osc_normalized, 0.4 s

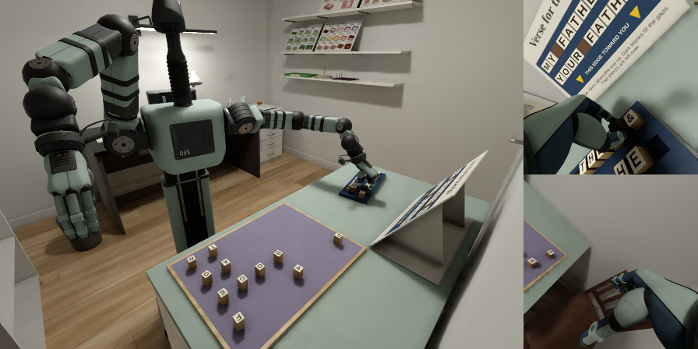R 482 -291 303, 0 0 -100, 100 0 0, 81, tips 13 -10 103, 18 89 104, 3 90 105, -11 90 102. L 410 613 50, -1 0 -100, -92 -39 1, 7, tips 14 -25 104, 13 -52 105, 6 -38 53, -8 -36 47. Base. Camera 945 -213 561, -77 46 -45, 52 86 -1

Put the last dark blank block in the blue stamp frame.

[0.000, 0.000, 0.000, 0.000, 0.000, 0.000, -1.00, 0.000, 0.000, 0.000, 0.000, 0.000, 0.000, 0.000, 0.000, 0.000, 0.000, 0.000, 0.000, -0.002, -0.001, -0.053, 0.000, 0.000, 0.000, 1.00, 0.000, 0.000, 0.000, 0.000, 0.000, 0.000, 0.000, 0.000, 0.000, 0.000, 0.000, 0.000, 0.000, 0.000, 0.000]
